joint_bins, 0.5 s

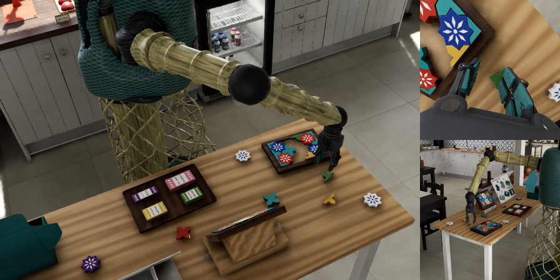R joints 102 29 43 91 -77 -49 -10, 782 -183 842, 0 0 -100, 89 -46 0, 50. Torso joints 765. Base. Camera 757 -1415 2134, -25 67 -70, 95 29 -6

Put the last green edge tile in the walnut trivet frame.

126 131 128 121 133 127 115 113 128 128 128 128
